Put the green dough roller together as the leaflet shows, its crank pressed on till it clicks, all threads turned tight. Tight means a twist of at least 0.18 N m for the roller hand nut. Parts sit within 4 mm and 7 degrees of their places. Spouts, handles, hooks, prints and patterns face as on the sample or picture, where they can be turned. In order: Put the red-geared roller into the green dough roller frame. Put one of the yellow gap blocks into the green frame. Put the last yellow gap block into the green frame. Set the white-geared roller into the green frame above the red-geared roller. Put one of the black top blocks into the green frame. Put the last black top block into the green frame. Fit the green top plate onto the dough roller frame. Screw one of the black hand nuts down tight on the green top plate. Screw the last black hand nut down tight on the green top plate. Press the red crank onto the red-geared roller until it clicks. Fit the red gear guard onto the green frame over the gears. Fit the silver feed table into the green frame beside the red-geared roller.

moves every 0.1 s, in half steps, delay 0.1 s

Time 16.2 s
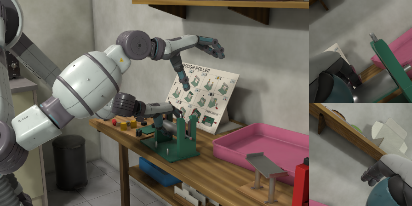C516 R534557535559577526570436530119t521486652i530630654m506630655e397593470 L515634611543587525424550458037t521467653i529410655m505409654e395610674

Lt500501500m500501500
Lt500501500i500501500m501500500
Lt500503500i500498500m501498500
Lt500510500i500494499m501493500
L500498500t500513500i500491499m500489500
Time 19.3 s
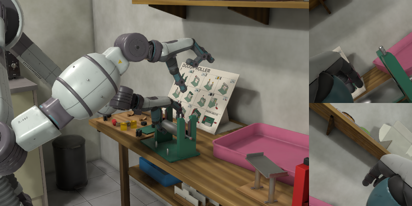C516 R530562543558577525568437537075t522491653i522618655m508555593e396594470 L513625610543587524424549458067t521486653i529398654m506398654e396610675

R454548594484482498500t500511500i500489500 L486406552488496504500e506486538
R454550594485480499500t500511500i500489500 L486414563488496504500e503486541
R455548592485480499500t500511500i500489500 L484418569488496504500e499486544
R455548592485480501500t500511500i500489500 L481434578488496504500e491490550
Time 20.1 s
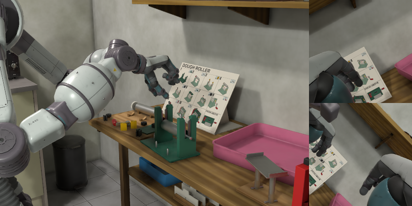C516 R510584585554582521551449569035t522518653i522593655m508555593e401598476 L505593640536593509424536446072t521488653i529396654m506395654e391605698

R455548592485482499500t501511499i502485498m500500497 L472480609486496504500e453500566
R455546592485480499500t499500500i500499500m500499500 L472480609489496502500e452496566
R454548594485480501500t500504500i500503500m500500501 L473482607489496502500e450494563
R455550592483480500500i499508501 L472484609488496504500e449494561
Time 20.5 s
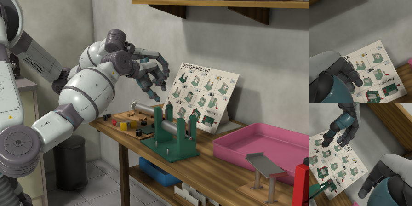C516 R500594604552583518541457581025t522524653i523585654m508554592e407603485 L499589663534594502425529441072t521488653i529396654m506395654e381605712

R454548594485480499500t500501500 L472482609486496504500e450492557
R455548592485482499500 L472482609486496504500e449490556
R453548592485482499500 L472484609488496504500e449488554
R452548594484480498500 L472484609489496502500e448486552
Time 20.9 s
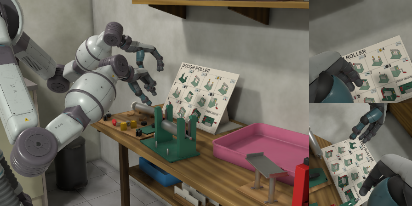C516 R492603621550585516531465589027t522525653i522591655m508554593e411607494 L494586682532594494425521437072t521488653i529396654m506395654e373603721

R455548592484480498500 L472486609487496502500e447486549
R455548592485482501500 L473492609487496502500e446486547
R454548594485482501500 L472494605489496502500
R454548594485480499500 L477496585491496501500
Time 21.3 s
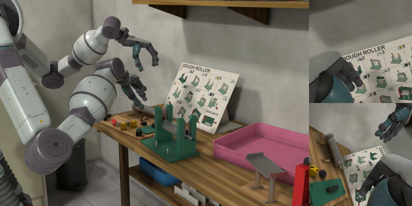C516 R482613640549586512518476595027t522525653i522591655m508554593e417613509 L488584705531594486427514434072t521488653i529396654m506395654e362601731

R453548592484480498500 L485498561493498502500
R454548590484482498500 L494500530
R457546587485482499500
R464538572489484500500 L500500500
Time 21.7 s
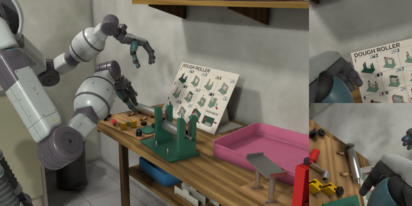C516 R472625662549587508503489599027t522525653i522591655m508554593e422618531 L484583718530594481427509432072t521488653i529396654m506395654e355599736

R473526552492490499500
R486512527496494501500
hold
hold
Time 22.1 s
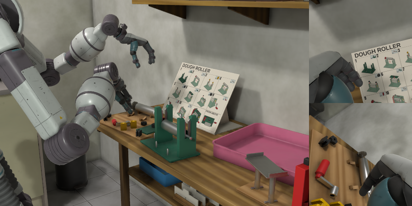C516 R467630671549587506497495600027t522525653i522591655m508554593e423619538 L484583718530594482427510432072t521488653i529396654m506395654e355599736

R501500498
R500504500t500502500i500498500
R501524504t500506500i500495500
R499546508498502499500
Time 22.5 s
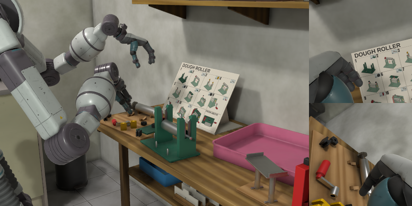C516 R467630671548587507496495600026t522526653i522590655m508554593e423619537 L484583718530594482428510432072t521488653i529396654m506395654e355599736

R504558508i500495500
R510556508t500504500i501495500 L500500500
R518546504t500504500i501495500
R516536502t500504500i501495500
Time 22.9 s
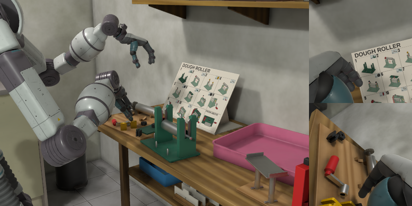C516 R468641673548587505497496600018t522531653i523585655m508554593e420621538 L484583718530594482428510432072t521488653i529396654m506395654e355599736

R511522500t499504500i500495500
Rt499504500i500495500
Rt499504500i500495500
Rt500505500i500495500
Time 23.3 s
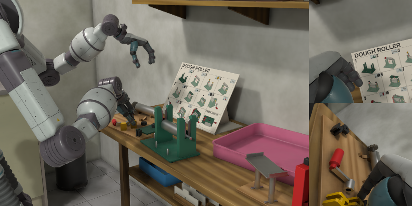C516 R470646673548587505497496600010t521536653i523579655m508554593e420621537 L484583718530594482428510432072t521488653i529396654m506395654e355599736

Rt500505500i500495500
Rt500505500i500495500
Rt500502499i500497499
Rt501506498i501493498m500500498
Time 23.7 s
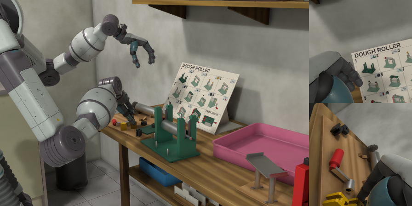C516 R470646673548587505497495600004t521540654i524575656m508554593e420621537 L484583718530594482428510432072t521488653i529396654m506395654e355599736

Rt502510496i502489496m500499496
Rt502512496i502489496
R500496500t501512497i502488496m500500496
R501478496m500500496
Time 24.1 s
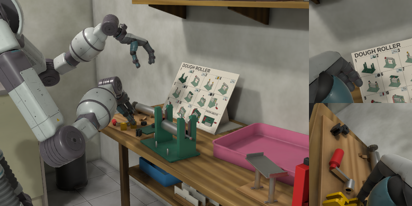C516 R470646673548587505497495600003t521540653i524573655m508554590e420621537 L484583718530594482428510432072t521488653i529396654m506395654e355599736

R505454491500498500500m500500496e514490496
R515430480500492500500m500500496e534476482
R527418465500486500500e552460465
R537418449500482500500m500500496e558448448
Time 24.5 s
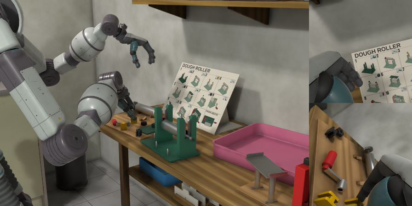C516 R472637671549587507495495600002t521541653i524573655m509554585e423619536 L484583718530594482428510432072t521488653i529396654m506395654e355599736

R546424440500480500500
R553432434501480503500t502512497m500500496
R554438430501480503500
R557440429499480502500
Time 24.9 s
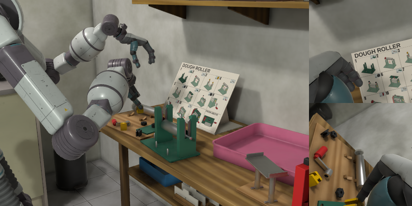C516 R482619658547587514480495598002t521541653i524573655m509554581e437603520 L484583718530594482427510432072t521488653i529396654m506395654e355599736

R559440427499480502500m500502498
R559442427499482502500
R557442427500482500500e521444446
R557450427500480500500
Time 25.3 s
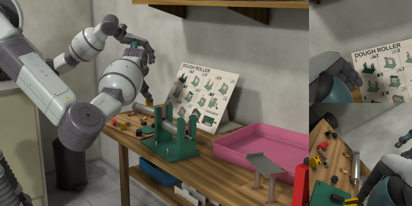C516 R492609645545587520468495595003t521541653i524573655m509556579e442593510 L484583718530594482427510432072t521488653i529396654m506395654e355599736

R557462429499482502500
R550476441499486502500
R537490456500490500500
R521498476
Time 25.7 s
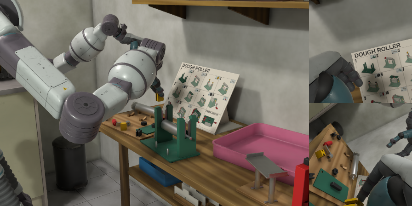C516 R503600630541587526455495589003t521541653i524573655m509556578e445583500 L484583718530594482428510432072t521488653i529396654m506395654e355599736

R507500492500498500500
hold
hold
R501512503502506501500
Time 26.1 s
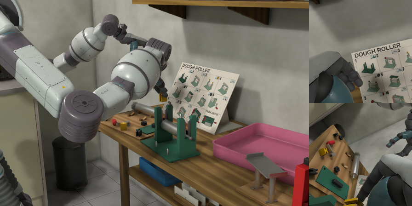C516 R505600628541587527454494588003t521541653i524573655m509556578e445582499 L484583718530594482428510432072t521488653i529396654m506395654e355599736

R501522503504508501500
R501530503502506501500
R502528501
R499530502
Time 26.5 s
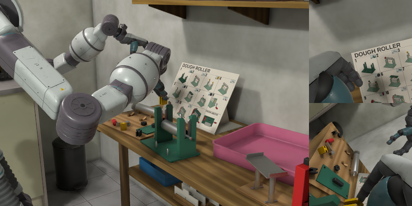C516 R505604628541587526457493590003t521541653i524573655m509556578e443584499 L484583718530594482427510432072t521488653i529396654m506395654e355599736

R500532500
R500540500
R501548498
R500554500
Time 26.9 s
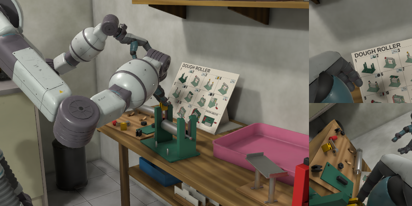C516 R506611628541587526457493590003t521541653i524573655m509556578e441586499 L484583718530594482428510432072t521488653i529396654m506395654e355599736

R500550500
R500540500500502500500
R501530498
R499516497
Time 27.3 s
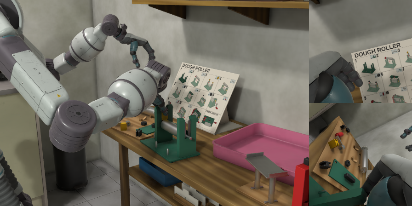C516 R506621628541587526457493590003t521541653i524573655m509556578e438590499 L484583718530594482428510432072t521488653i529396654m506395654e355599736

hold
hold
Rt502508498i501491498
R500498500t501503499i501497499
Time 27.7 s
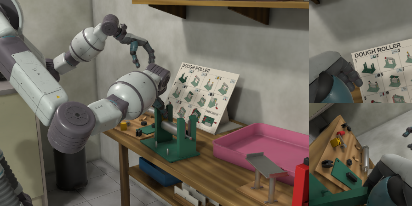C516 R505623628542587526458493590003t521541653i524574655m509556578e437591499 L484583718530594482428510432072t521488653i529396654m506395654e355599736

R500496500t500499500i500500499
Ri500500499
R499496497t500499500i500501500
Rt500499500
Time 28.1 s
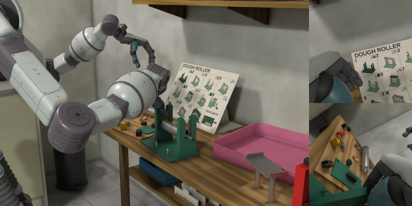C516 R505622628542587526458493590006t521539653i524576655m509556578e438590499 L484583718530594482428510432072t521488653i529396654m506395654e355599736

Rt500497500i500502500
R500500500t500494500i499507500m500498503
Ri499508500m500500505
Ri499505500m500499506
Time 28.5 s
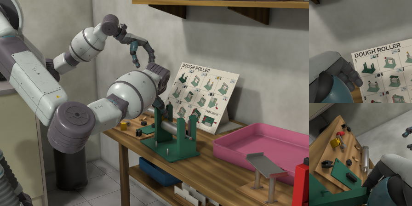C516 R505622628542587526458493590011t521536653i524580655m509555580e437590499 L484583718530594482428510432072t521488653i529396654m506395654e355599736

Rm500498506
Rm500499508
Rt501500500
Rm500501506
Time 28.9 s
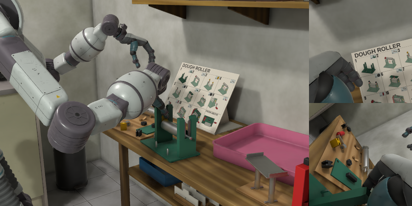C516 R505622628542587526458493590014t521533653i523583655m509554588e438590499 L484583718530594482428510432072t521488653i529396654m506395654e355599736

R500496500t501498500i500501500m500500503
R495478496t500494500i499505500m500500502
R487454493t500492500i499507500
R479434495
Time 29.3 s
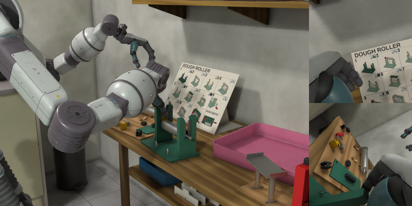C516 R504618627542587526458493590021t521529653i522587655m509554593e438589497 L484583718530594482427510432072t521488653i529396654m506395654e355599736

R466430505499504502500
R447458530499510504500
R430494554496516505500
R423520568495520507500
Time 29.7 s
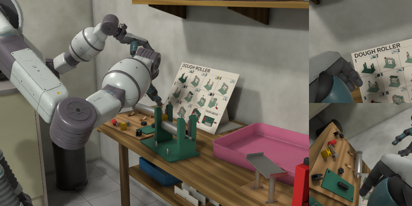C516 R496609631542588523463493592026t521526653i522590655m509554593e439587497 L484583718530594482428510432072t521488653i529396654m506395654e355599736

R422528572497520508500
R422536570497520508500
R421536568498520506500e476564568
R423536568496520505500e470566574
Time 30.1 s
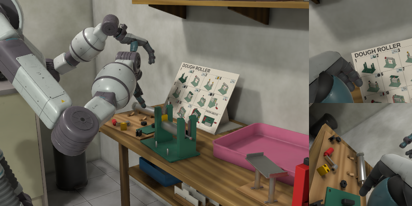C516 R478616647540591514479494598026t521525653i522590655m509554593e436600511 L484583718530594482428510432072t521488653i529396654m506395654e355599736

R425538569496520505500e467564577
R428542566498520506500e464560574
R433548559498520506500e457556568
R448542545498516506500e462546554
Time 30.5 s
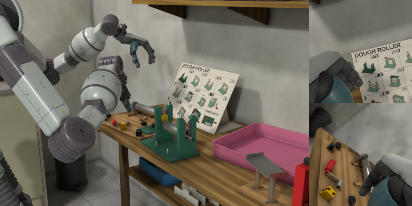C516 R465624659538592507492496600026t521525653i522590655m509554593e431610523 L484583718530594482428510432072t521488653i529396654m506395654e355599736

R465528532499510502500
R482520515499504502500
hold
R500500500500500500500
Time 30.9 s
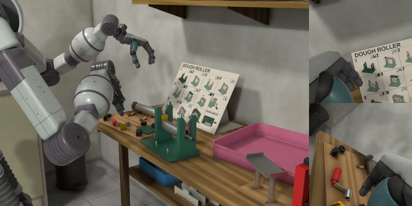C516 R458629664536593503499497600026t521525653i522590655m509554593e425617532 L484583718530594482428510432072t521488653i529396654m506395654e355599736

hold
hold
R497522503t500502500i500497500
R495546509t500506500i501494500
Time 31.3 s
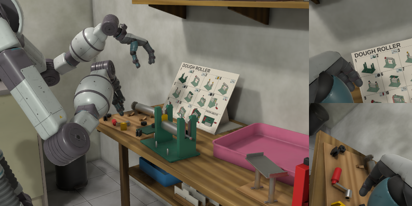C516 R458631665536593503499497600026t521526653i522590655m509554593e424617532 L484583718530594482428510432072t521488653i529396654m506395654e355599736

R495562509
R502558507i501494500
R509550505t500504500i500494500
R511540504i500494500
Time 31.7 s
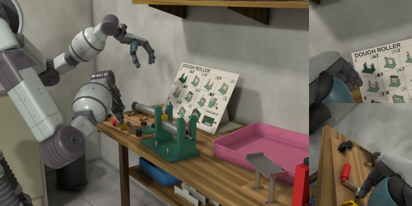C516 R458642666536593503499497600017t521531653i523584655m509554593e421619531 L484583718530594482428510432072t521488653i529396654m506395654e355599736

R508524501t500504500i500494500
Rt500504500i501494500
Rt500504500i501494500
Rt500504500i501494500
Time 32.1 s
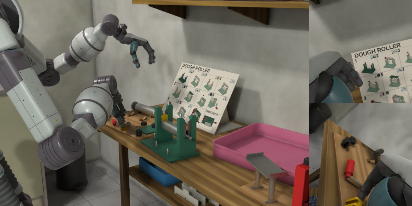C516 R459646666536593503499497600008t522536653i524575655m509554593e420620531 L484583718530594482428510432072t521488653i529396654m506395654e355599736

Rt500504500i501494500
Rt500504500i501494500
Rt500503499i500496498
Rt500508498i501492497m500500497
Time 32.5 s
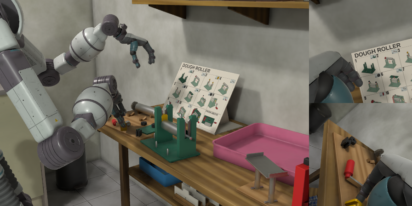C516 R459646666536593503499497600005t522537654i524572656m509554593e420620531 L484583718530594482428510432072t521488653i529396654m506395654e355599736

R500502500t501512496i502489495m500499496
hold
R500496500t502512497i502488496m500500496
R501478496m500500496
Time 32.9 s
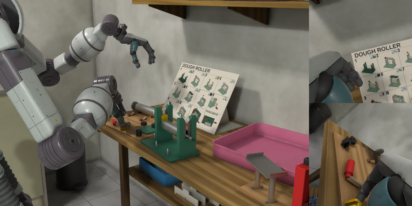C516 R459646666536593503499497600003t521539653i525571655m509553589e420620531 L484583718530594482428510432072t521488653i529396654m506395654e355599736

R508456490500498500500m500500496
R526440475500494500500m500500496
R545432456500488500500
R559430446500486500500m500500496
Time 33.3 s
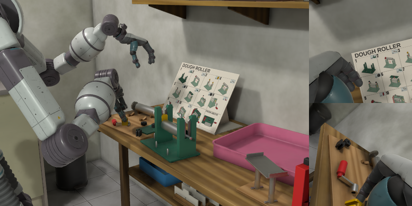C516 R462636663537593504496497600003t522539653i524571655m509554584e424617529 L484583718530594482428510432072t521488653i529396654m506395654e355599736

R563432441499486502500
R563434441499486502500m500501497
R563432441500486500500
R563432441500486500500
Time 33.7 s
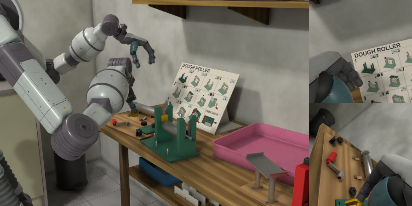C516 R475622651536593508486497599004t522539653i524571655m509554580e435605518 L484583718530594482427510432072t521488653i529396654m506395654e355599736

R563432441499486502500m500501499
R565434442499486502500
R565436440500486500500e523448464
R564442438500486500500e517454464
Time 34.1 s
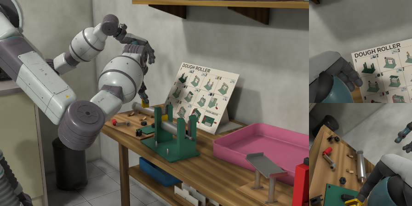C516 R490606637534593513474497597004t522539653i524571655m509556579e443590507 L484583718530594482427510432072t521488653i529396654m506395654e355599736

R565450434500488500500
R566462432499488502500
R567472428500490500500
R569484423500490500500
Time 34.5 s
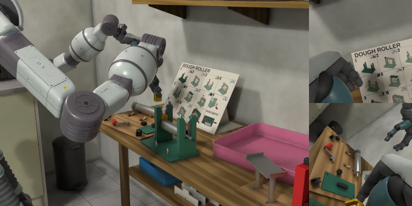C516 R501598625533593516466496594004t522539653i524571655m509556579e445583501 L484583718530594482428510432072t521488653i529396654m506395654e355599736

R568492420500492500500
R569498418500492500500
R570504416498492499500
R563510416498490499500
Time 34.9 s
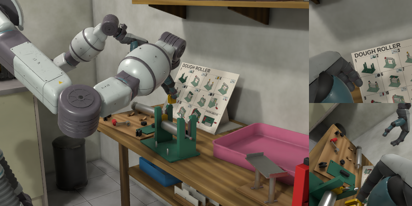C516 R517597606532593518459496591004t522539653i524571655m509556579e445576493 L484583718530594482428510432072t521488653i529396654m506395654e355599736

R558514419498492499500
R543516432498494499500
R529514453500496500500
R515508476
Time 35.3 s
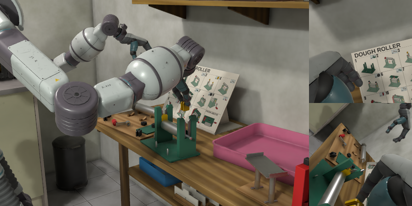C516 R526599593531593520455496589004t522539653i524571655m509556579e444574490 L484583718530594482427510432072t521488653i529396654m506395654e355599736

hold
R500500500498500499500
hold
hold
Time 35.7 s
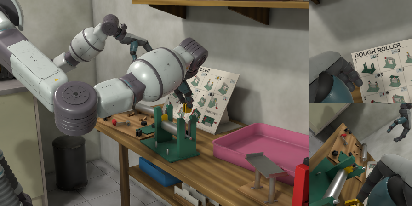C516 R527600591530593520454496589004t522539653i524571655m509556579e444574489 L484583718530594482428510432072t521488653i529396654m506395654e355599736

R499508502500504500500
R497516503501510498500
R497526503501510498500
R497528501
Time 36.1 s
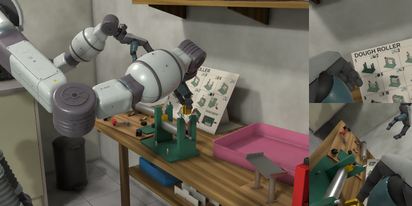C516 R527603591532593518459496591004t522539653i524571655m509556579e442575488 L484583718530594482427510432072t521488653i529396654m506395654e355599736

R500530500
R500532500
R500540500
R500548500
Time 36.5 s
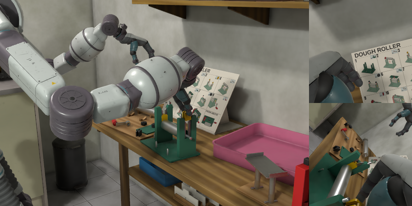C516 R527609591532593518459496591004t522539653i524571655m509556579e441576488 L484583718530594482428510432072t521488653i529396654m506395654e355599736

R501554498
R501554498
R500544500500502500500
R501532498
